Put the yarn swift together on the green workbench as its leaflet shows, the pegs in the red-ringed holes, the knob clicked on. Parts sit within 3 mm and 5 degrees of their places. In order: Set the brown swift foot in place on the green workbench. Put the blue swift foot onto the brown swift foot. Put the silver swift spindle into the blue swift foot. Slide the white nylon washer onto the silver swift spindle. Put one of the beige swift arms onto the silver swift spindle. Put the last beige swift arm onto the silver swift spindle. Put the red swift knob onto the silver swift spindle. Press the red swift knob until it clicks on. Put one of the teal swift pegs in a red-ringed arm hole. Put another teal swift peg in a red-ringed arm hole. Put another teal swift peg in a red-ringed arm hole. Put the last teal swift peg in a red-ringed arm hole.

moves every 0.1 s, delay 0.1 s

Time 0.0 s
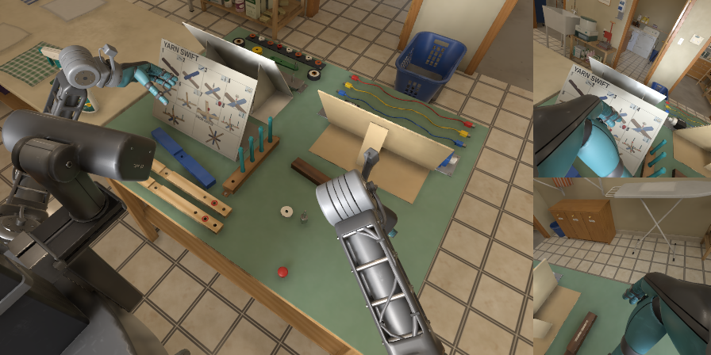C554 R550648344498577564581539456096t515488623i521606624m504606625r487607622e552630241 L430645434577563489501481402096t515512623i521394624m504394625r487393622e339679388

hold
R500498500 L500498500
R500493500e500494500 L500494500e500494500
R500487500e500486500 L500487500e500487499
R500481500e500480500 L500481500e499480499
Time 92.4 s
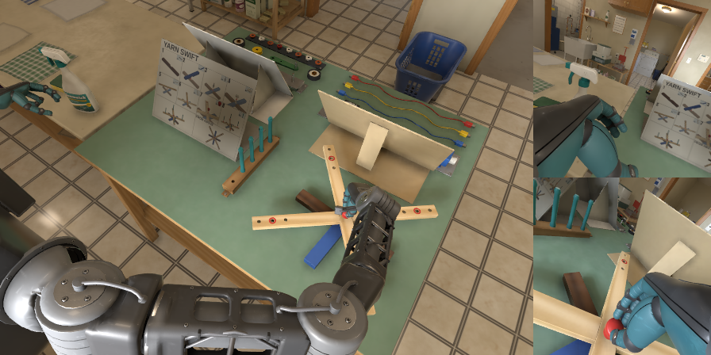C554 R556704375496600499508501600014t517532624i524561626m506560625r490540566e518622278 L328673449577563502502501400050t515486624i524420626m507420625r490460566e276671338

R496516497
R496513497t498495500i500507499m501509500
R495509497t498493501i499509500m501511500
R496505497t497492501i499509500m500509500
R497500498t498492501i500504500m500502500
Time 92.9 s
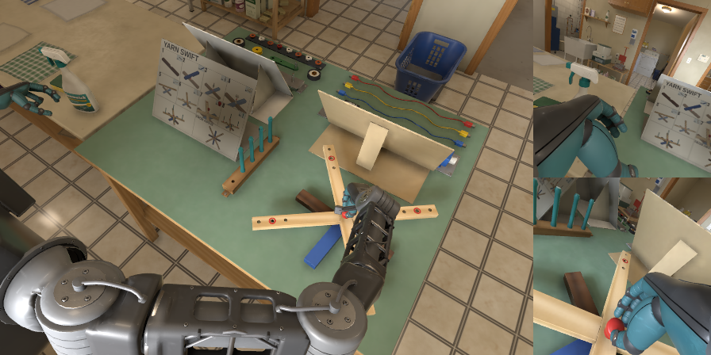C554 R556704374496600498508502600022t515530623i524566625m507567625r490540566e518622278 L327673449577563502502501400050t515486624i524420626m507420625r490460566e276672338

R500492501t500497500i501500500
Rt501500500i500498500
Rt501502500
R499503500i500499500
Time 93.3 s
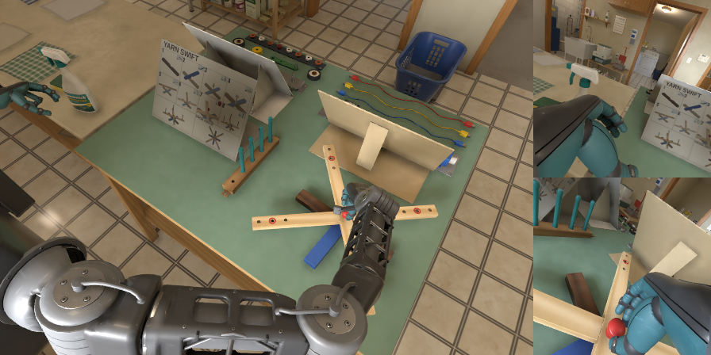C554 R555703374496600498508502600031t514523624i524570625m507569625r490540566e518622277 L327673449577563502502501400050t515486624i524420626m507420625r490460566e276672338

R500505500
R500507500
R500508500
R500506500
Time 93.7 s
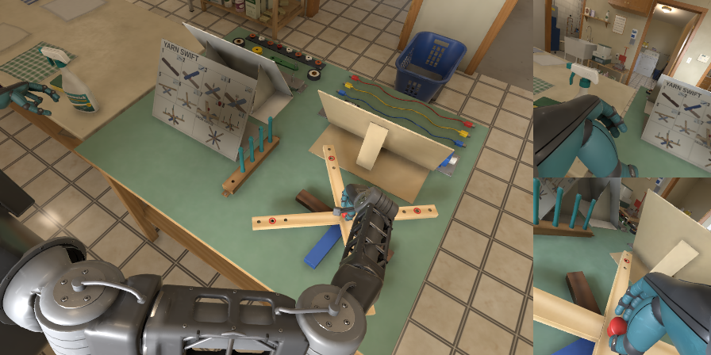C554 R555705374496600498508502600029t515525624i524569625m507569625r490540566e518622278 L327673449577563502502501400050t515486624i524420626m507420625r490460566e276672338

hold
hold
Rt500505500i500495500m500495500
hold
Rt500505500i500495500m500494500
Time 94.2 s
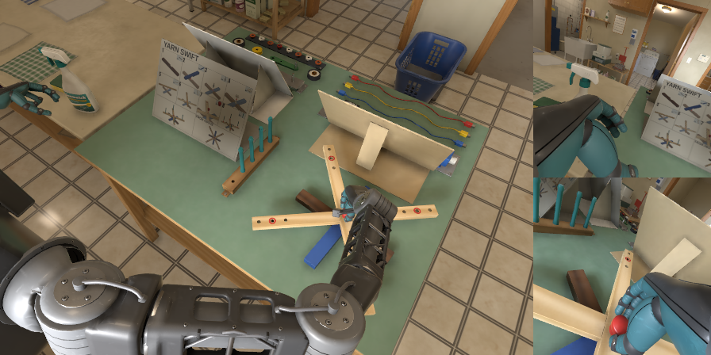C554 R555707374496600498507502600028t515526624i524568625m507568626r490540566e518623278 L327673449577563502502501400050t515486624i524420626m507420625r490460566e276672338

Rt500501500i500499500m499498499
Rt501509498i499496499m499495498r500500499
Rt502518495i499493498m499492496r500500497
Rt502523492i498490496m500489495
R500499500i498490497r500500497
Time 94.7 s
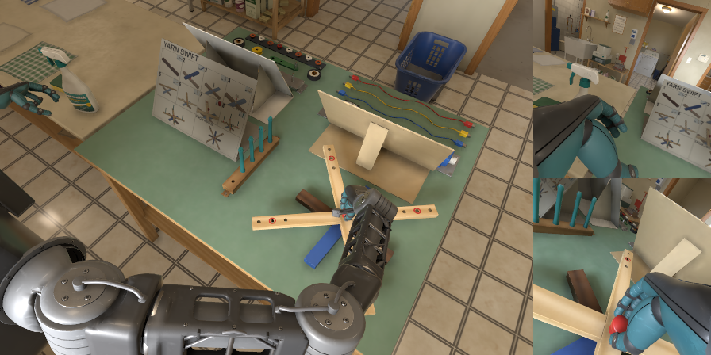C554 R555707374496600498507502600022t515528625i524564625m506566625r490540564e518623278 L327673449577563502502501400050t515486624i524420626m507420625r490460566e276672338

R500497500t502522493i498489497m500488496r500500497
R500495500
R501493500r500500497
hold
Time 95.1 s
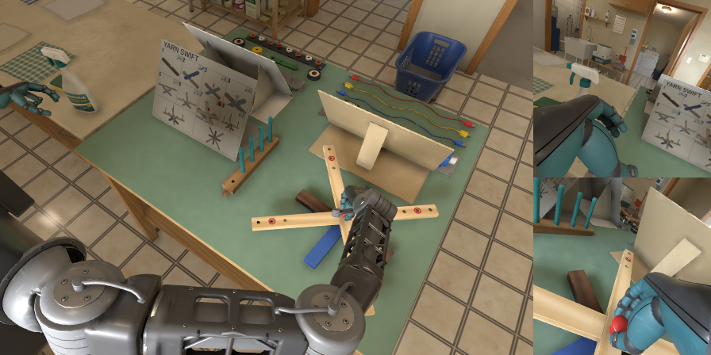C554 R555706374496600498508502600021t515529624i524564625m506566626r490540561e518623278 L327673449577563502502501400050t515486624i524420626m507420625r490460566e276672338

R501496501r500501497
hold
hold
Rr500501498
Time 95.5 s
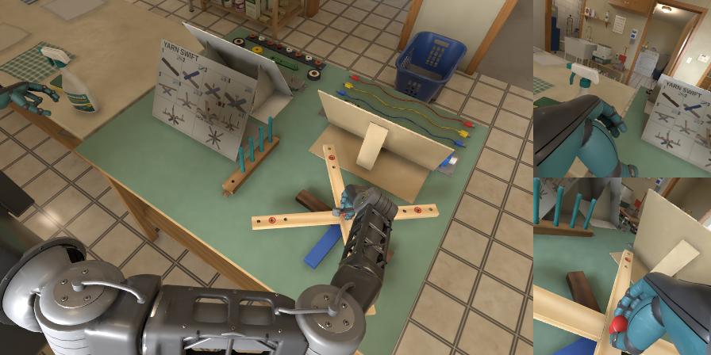C554 R555705374496600498508502600021t515529624i524564625m506566626r490541558e518622277 L327673449577563502502501400050t515486624i524420626m507420625r490460566e276672338

R501499500
hold
R501501500
R501504500t501516495i499492497m499491496r500501500
Rt500506499i500497499m500497499r500501500
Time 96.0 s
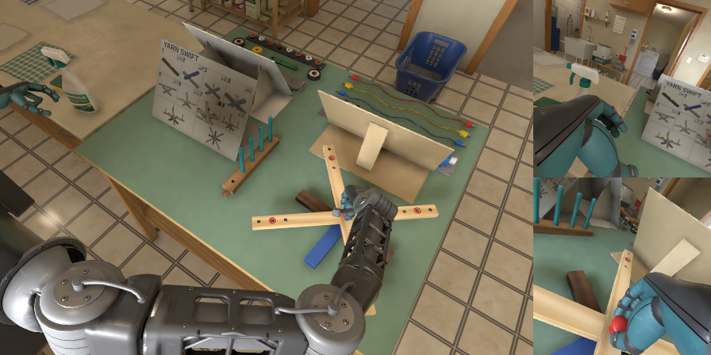C554 R555706374496600498507502600021t515529624i524564625m506566626r490542556e518623278 L327673449577563502502501400050t515486624i524420626m507420625r490460566e276672338

R500500500t500499500i500501500m500501500r500499500
Rt500497500i500504500m500504500r500499500
Rt500496500i500506500m500505500
Rt500490500i500512500m500511500r500499504
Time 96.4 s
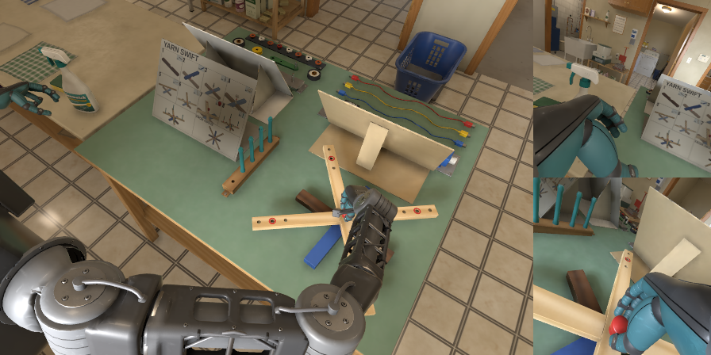C554 R555707374496600498508502600027t515526625i524566625m506568626r490542556e518623278 L327673449577563502502501400050t515486624i524420626m507420625r490460566e276672338

Rt500492500i500509500m500507500r500499505
Rt500495500i499505500r500500507
Rr500499506
Rm500499500
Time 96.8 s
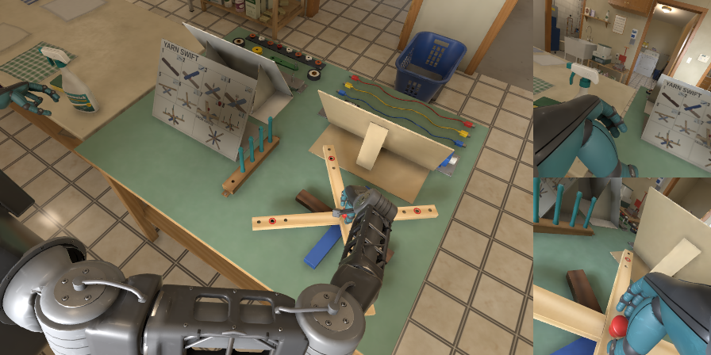C554 R555707374496600498508502600043t515518625i524576625m506576626r490541562e518623278 L327673449577563502502501400050t515486624i524420626m507420625r490460566e276672338

R500499500r500499503
R500493500
R500485501
R498477502501501502500e501489494
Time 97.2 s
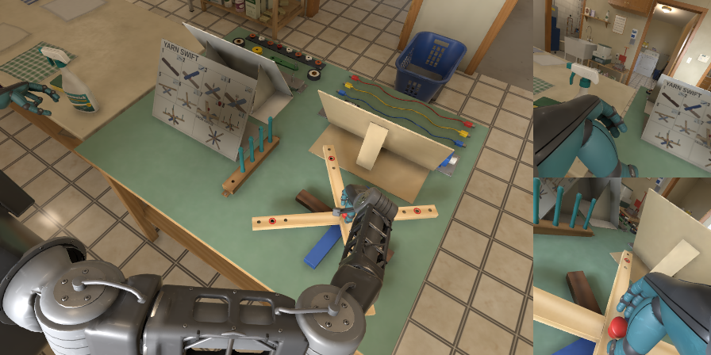C554 R555705374496600498508502600043t515518625i523576625m506575626r490540566e518623277 L327673449577563502502501400050t515486624i524420626m507420625r490460566e276672338

R492473505503503505500
R481482511507508509500
R469495516510512514500t500506500i500495500m500495500
R461503519512514517500
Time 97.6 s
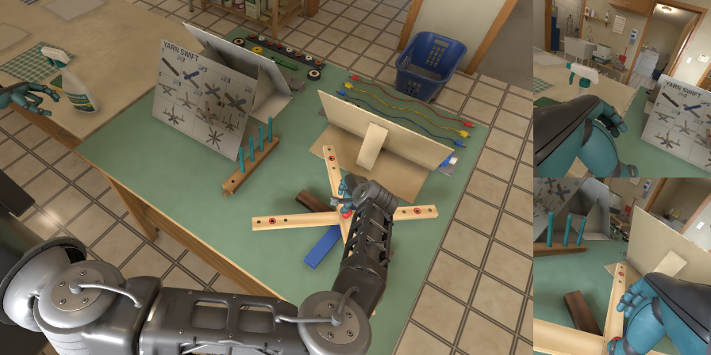C554 R549696378486599506516496599043t515518625i523576625m506575626r490540566e519619274 L327673449577563502502501400050t515486624i524420626m507420625r490460566e276672338

R459506520513515518500t500501500i500498500m500499500
R458508520513515519500t500506499i500497500m500496499r500500499
R458508520513515519500t500501500i500499500m500499500r499500500
R457507520514515518500r499500500
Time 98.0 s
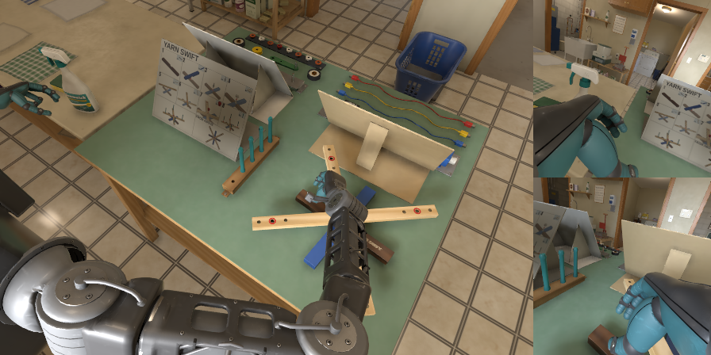C554 R533698386467591526537487592035t515522625i523572625m506572626r490540566e518622271 L327673449577563502502501400050t515486624i524420626m507420625r490460566e276672338

R457508520514516518500r500500501
R456509520513516519500
R456508521513515519500e493529505
R456508521513515518500e489537505
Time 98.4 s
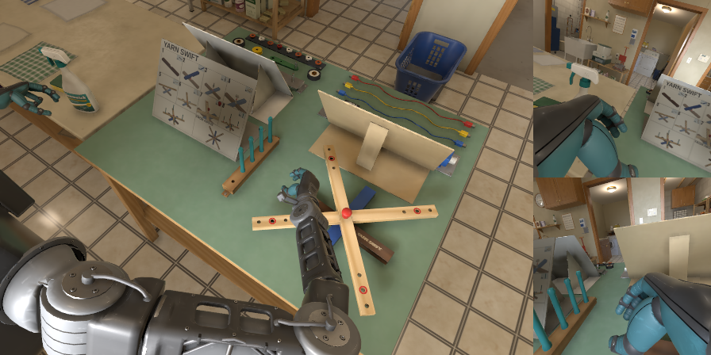C554 R511701397452568555564485575032t515523625i523570625m506570626r490540566e517628272 L327673449577563502502501400050t515486624i524420626m507420625r490460566e276672338

R456509520513515518500
R456508520513515518500
R458507519512514517500
R465506516511512514500
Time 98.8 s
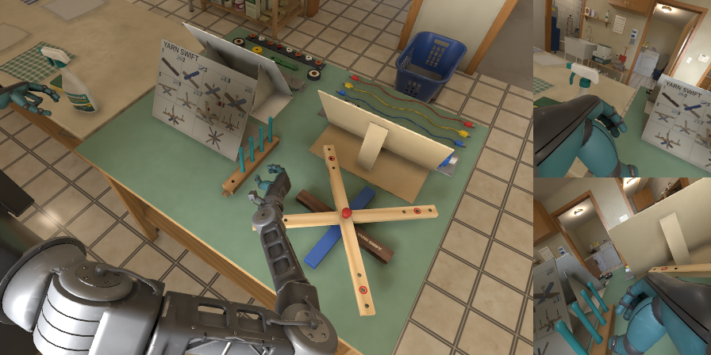C554 R492703406451542576582493556032t515523625i523570625m506570626r490540566e511644276 L327673449577563502502501400050t515486624i524420626m507420625r490460566e276671338

R472505513509510511500
R481504509505506507500
R489502506503504504500
R496501502502502502500
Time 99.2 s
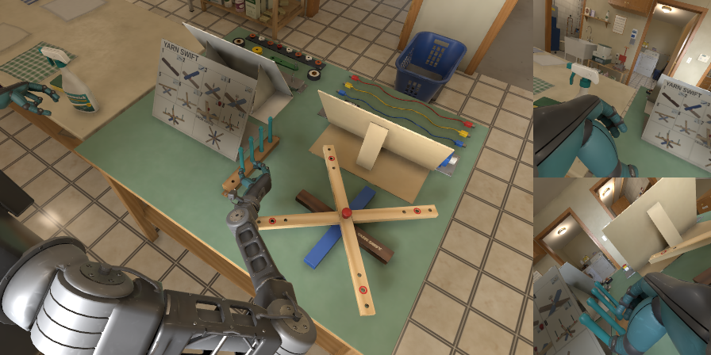C554 R482704411456528586589500546032t515523625i523570625m506570626r490540566e505656281 L327673449577563502502501400050t515486624i524420626m507420625r490460566e276671338

R498501500
hold
hold
hold
R497501506
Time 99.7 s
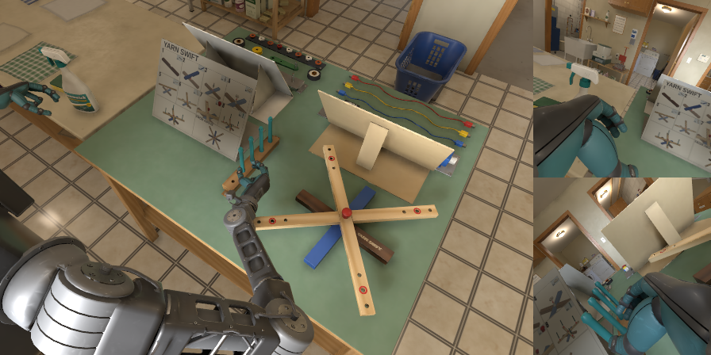C554 R481704412457525587590500544032t515523625i523570625m506570626r490540566e503658281 L327673449577563502502501400050t515486624i524420626m507420625r490460566e276671338

R494502513
R490504519
R490505520t500507500i500494500m500493500
R492504517t500505500i501495500m500496500
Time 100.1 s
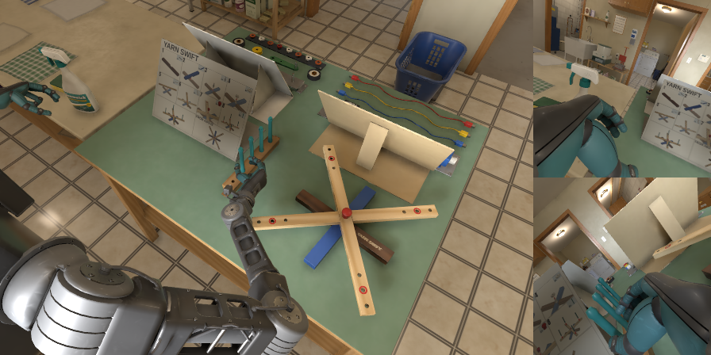C554 R478706418457525587590501544032t515524625i523570625m506570626r490540566e501660286 L327673449577563502502501400050t515486624i524420626m507420625r490460566e276671338

R494503512t501507499i500497500m500497499r500500499e497502513
R497503506t500505500i500496500m500495500
Ri500495500
R500500500499500500500t500503500i500495500m500495500
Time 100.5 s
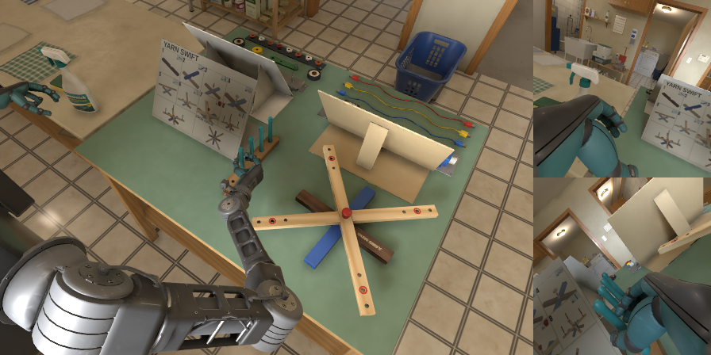C554 R476707422457525587590500544018t515531624i523565626m506564625r490540566e499662291 L327673449577563502502501400050t515486624i524420626m507420625r490460566e276671338

R500500499m500498500
Rt500506498i500497499m500497498
Rt501511497i499495499m500494498r500500497
Rt501514496i499494498m500493497
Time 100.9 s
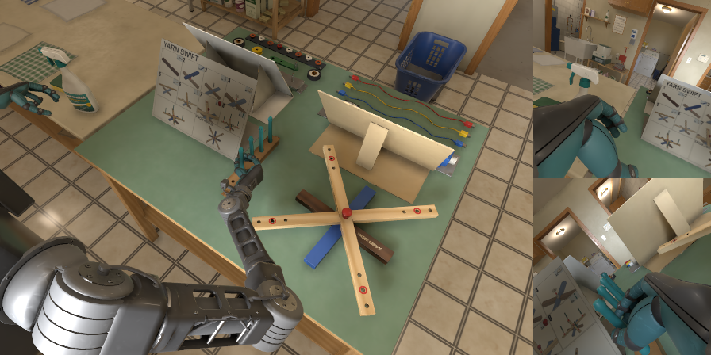C554 R476707422457526587590501544011t515534624i524560625m506560625r490540565e500662291 L327673449577563502502501400050t515486624i524420626m507420625r490460566e276671338

Rt501513496r500500497
R500499500i499494498m499492497r500500497
R500494500
R500488500r500500497
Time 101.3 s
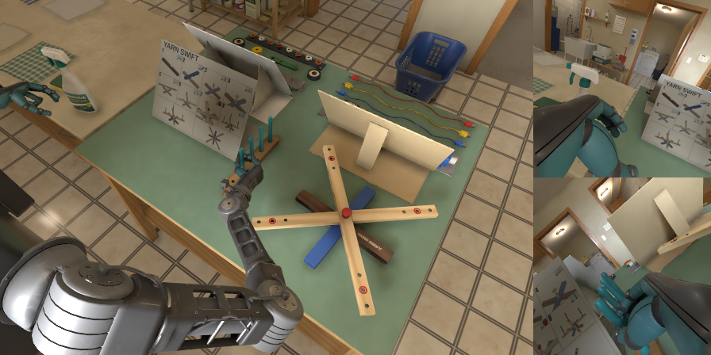C554 R476707422457526587590501544009t515536624i523559625m507560625r490540562e500662291 L327673449577563502502501400050t515486624i524420626m507420625r490460566e276671338

R500482500r500501497
R501478500
R508482498500502500500
R517489495500503500500m500493497r500501498
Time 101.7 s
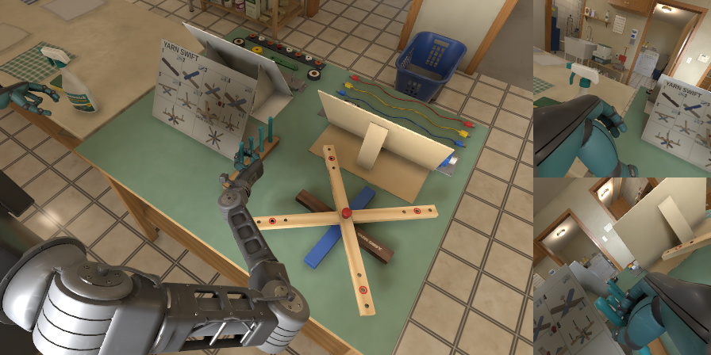C554 R476699422457526587590501544008t515536624i523559625m506559625r490541558e502658290 L327673449577563502502501400050t515486624i524420626m507420625r490460566e276671338

R530489489500505500500
R543485484500507500500
R551483481500509500500r500501499
R553482481500509500500
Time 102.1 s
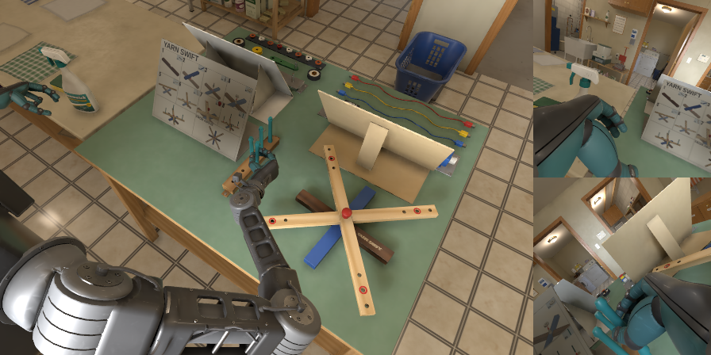C554 R489694418464526590593501537008t515536624i523559625m506559625r490542556e506653285 L327673449577563502502501400050t515486624i524420626m507420625r490460566e276671338

R554481481500509500500
R554481481501510500500e511477482
R554482480501510500500
R555484480500510500500
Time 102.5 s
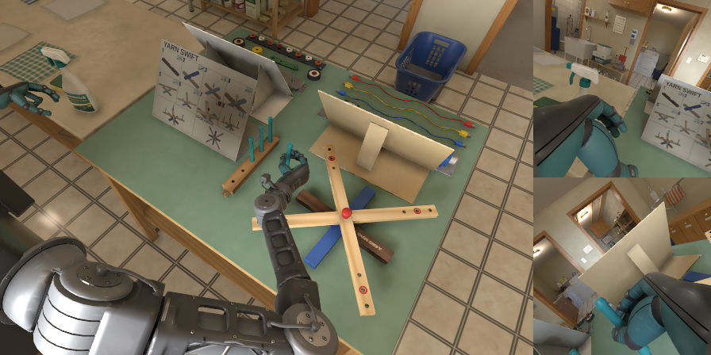C554 R515685409478526594598501522008t515536624i523559625m506559625r490543556e511644276 L327673449577563502502501400050t515486624i524420626m507420625r490460566e276671338

R555487480500510500500
R554490481500509500500
R554493481500509500500
R555496481500510499500
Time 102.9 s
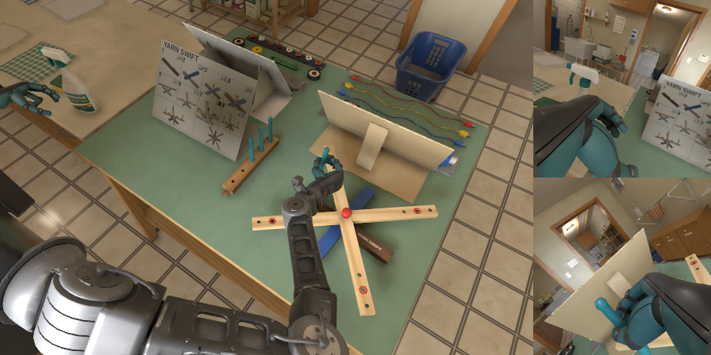C554 R540680400492526596600501508008t515536624i523559625m506559625r490543556e514637270 L327673449577563502502501400050t515486624i524420626m507420625r490460566e276672338

R555499480499510499500
R555503480500510500500
R556505480500510500500
R555508480500510500500
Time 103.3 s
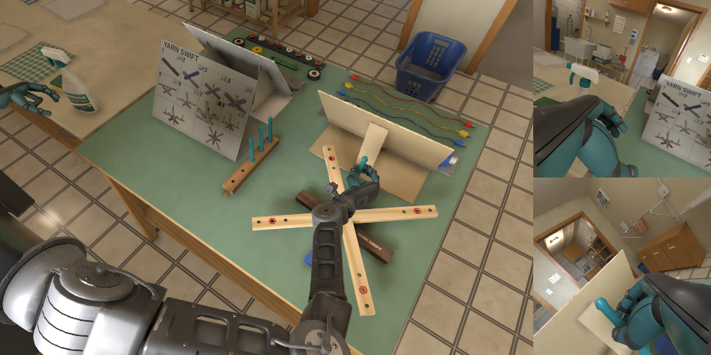C554 R562680393504526596600500495008t515536624i523559625m506559625r490543556e514635268 L327673449577563502502501400050t515486624i524420626m507420625r490460566e276672338

R555509481500510500500
R555510481500510500500e500506514
R553510481500510500500
R551509482500510500500
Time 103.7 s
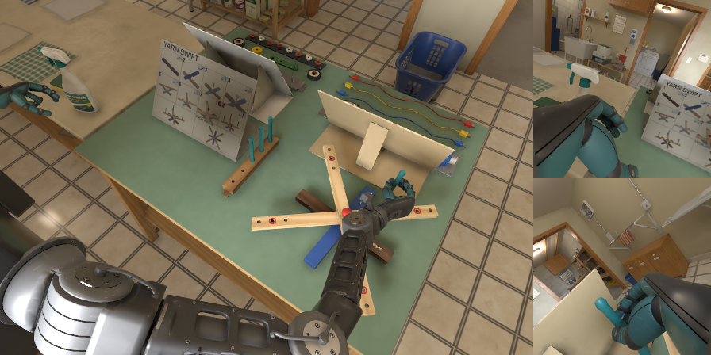C554 R589684384520526595598501480008t515536624i523559625m506559625r490543556e514638272 L327673449577563502502501400050t515486624i524420626m507420625r490460566e276672338

R543508485499508500500
R534506488499506500500
R523504492500505499500
R514502495
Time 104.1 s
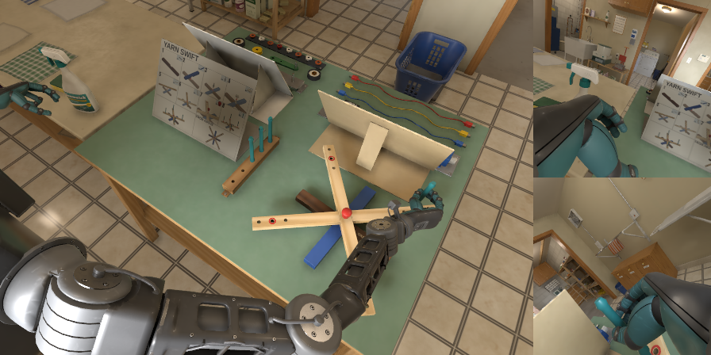C554 R607688377529527592595501469008t515536624i523559625m506559625r490543556e513642280 L327673449577563502502501400050t515486624i524420626m507420625r490460566e276672338

R506502498500502500500
hold
R501500500
hold
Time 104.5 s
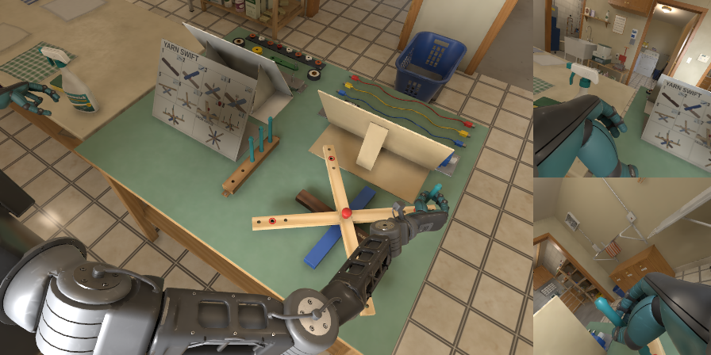C554 R610688377532526591594500467008t515536624i523559625m506559625r490543556e512643283 L327673449577563502502501400050t515486624i524420626m507420625r490460566e276672338

hold
Rt500512496
hold
R499500500
hold
hold
R500500500
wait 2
R500501502499500500500
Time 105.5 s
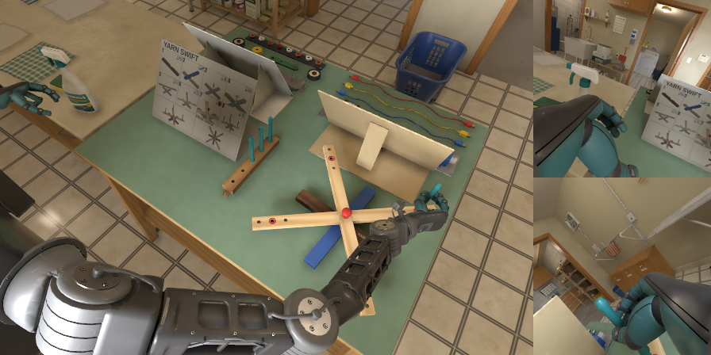C554 R610688377532526591594500467008t515536624i523559625m506559625r490543556e512643283 L327673449577563502502501400050t515486624i524420626m507420625r490460566e276672338

R500504503498500499500
R500508504497500498500
R500511504497500498500
R500513503498500499500
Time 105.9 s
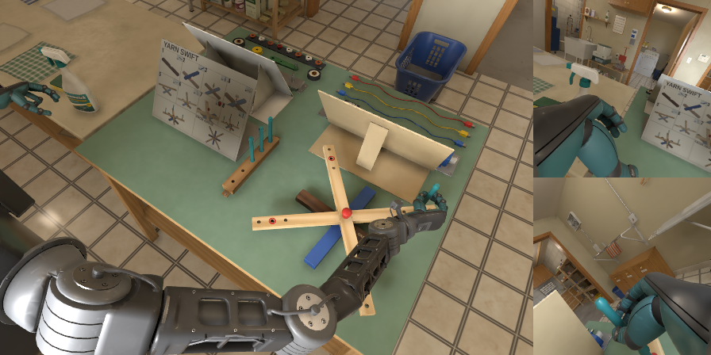C554 R610691378532529590594497467008t515536624i523559625m506559625r490543556e512644285 L327673449577563502502501400050t515486624i524420626m507420625r490460566e276672338

R500513501
R500511500
R500508500
R500504500
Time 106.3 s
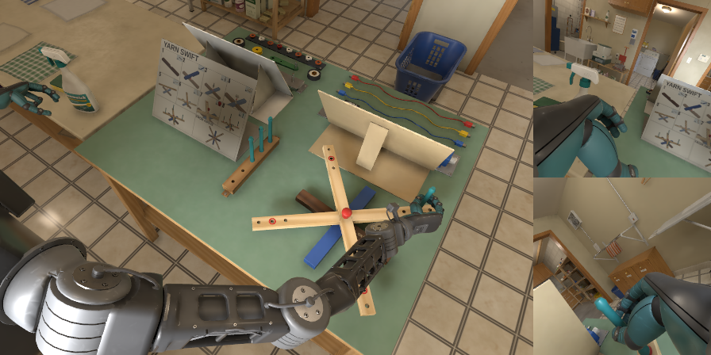C554 R610695378532530590594497467008t515536624i523559625m506559625r490543556e510647289 L327673449577563502502501400050t515486624i524420626m507420625r490460566e276672338

hold
hold
Rt500506498i500497499m500497499
Rt499500500i500499500m500499500
Rt500498500i500502500m500502500
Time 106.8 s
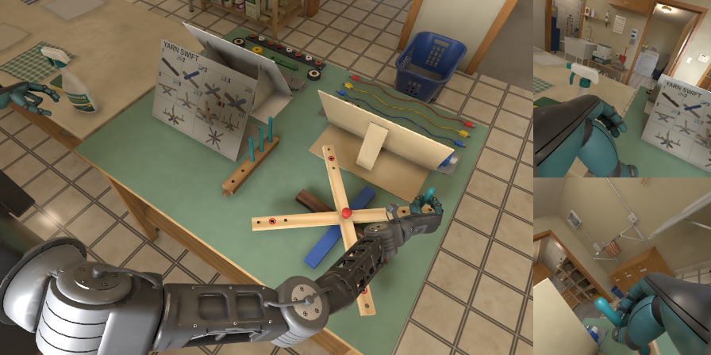C554 R610696378532530590594497467009t515535624i523559625m506559625r490543556e509648290 L327673449577563502502501400050t515486624i524420626m507420625r490460566e276672338

Rt500496500i500505500m500504500
Rt500490500i500511500m500511500r500499502
Rt500490500m500510500r500499505
Rm500506500r500499505
